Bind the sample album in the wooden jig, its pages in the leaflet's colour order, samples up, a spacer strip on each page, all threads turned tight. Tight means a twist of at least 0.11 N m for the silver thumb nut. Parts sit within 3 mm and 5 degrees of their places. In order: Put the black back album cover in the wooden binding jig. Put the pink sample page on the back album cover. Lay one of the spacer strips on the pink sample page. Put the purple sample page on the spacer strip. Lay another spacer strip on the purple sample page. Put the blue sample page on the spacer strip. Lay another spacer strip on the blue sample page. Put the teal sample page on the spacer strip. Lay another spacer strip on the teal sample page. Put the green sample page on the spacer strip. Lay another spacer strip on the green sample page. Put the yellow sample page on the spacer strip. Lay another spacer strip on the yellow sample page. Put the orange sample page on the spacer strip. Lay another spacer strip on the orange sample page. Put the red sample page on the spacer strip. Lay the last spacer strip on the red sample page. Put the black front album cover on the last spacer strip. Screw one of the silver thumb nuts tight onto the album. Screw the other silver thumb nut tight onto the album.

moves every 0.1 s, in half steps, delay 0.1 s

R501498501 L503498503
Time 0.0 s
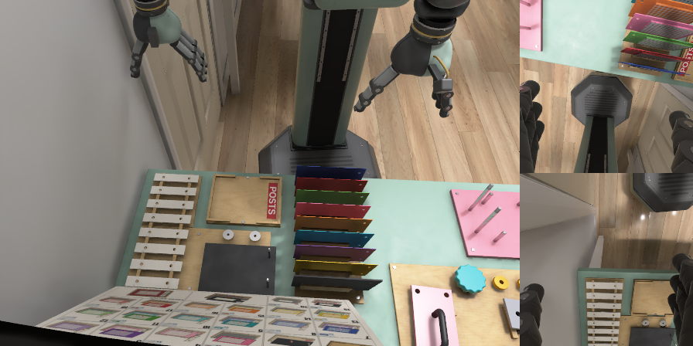C554 R444638417500600500600500504126t500425645i523574647m500574647r477574647e509525425 L559627378500600501400500497126t500576645i523426647m500426647r477426647e621535419

R501496501 L503496503
R503488503e501492499 L501488501e499492499
R502476504e500480497 L501478501e497480497
R502468504e498470496 L502468504e498470496
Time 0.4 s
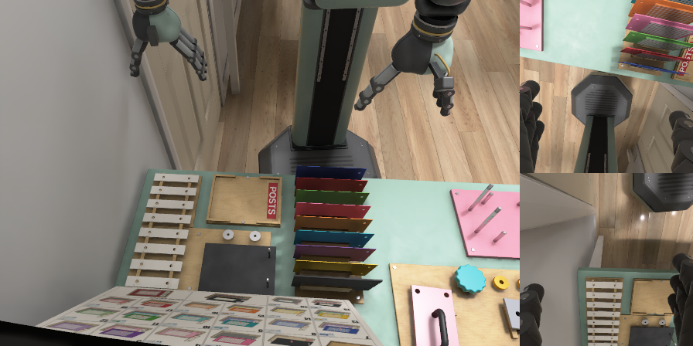C554 R444636417500600500600500504126t500425645i523574647m500574647r477574647e509523425 L559625378500600501400500497126t500576645i523426647m500426647r477426647e621532419

R503460503e499462499 L502460504e499464499
R501452501e503458503 L503454503e499458501
R501446501e504456504 L503448503e497456503
R503452503e503460500 L503452503e497460500
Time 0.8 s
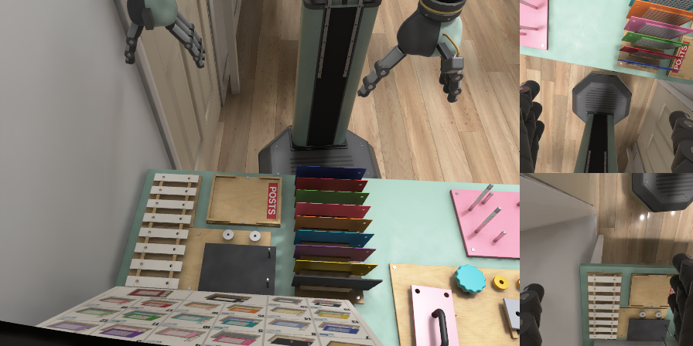C554 R444626416500600500600500504126t500425645i523574647m500574647r477574647e510513426 L559615379500600501400500497126t500576645i523426647m500426647r477426647e621523420

R503458503e500462497 L501458501e499462499
R501458501e500460497 L501458501e497462497
R501458501e499460499 L501458501e499460499
R502456504e500460500 L503456503e499460499
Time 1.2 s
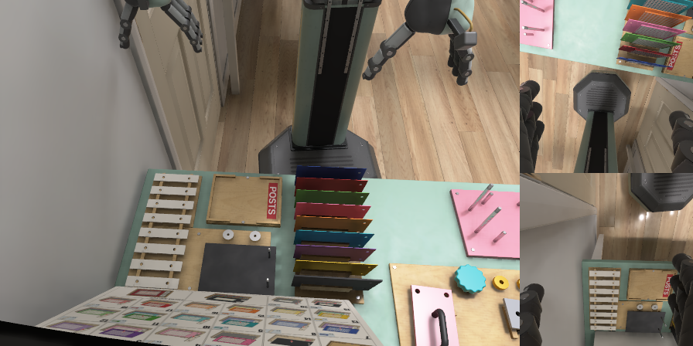C554 R444617416500600500600500504126t500425645i523574647m500574647r477574647e510504426 L559606378500600501400500497126t500576645i523426647m500426647r477426647e621514420

R502458504e500462497 L502458504e499462499
R503460503e498462496 L502460504e497462497
R501458501e500462497 L503460503e497462497
R501458501e500462497 L501460501e499462499
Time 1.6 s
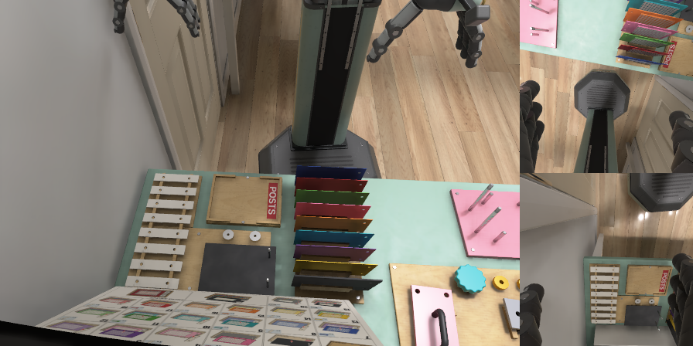C554 R444608417500600500600500504126t500425645i523574647m500574647r477574647e510496426 L559597378500600501400500497126t500576645i523426647m500426647r477426647e621505420

R503458503e501462499 L501458501e499462499
R503456503e500460500 L503456503e499460499
R502458504e499460499 L502458504e499462499
R502458504e500462497 L502460504e499462499
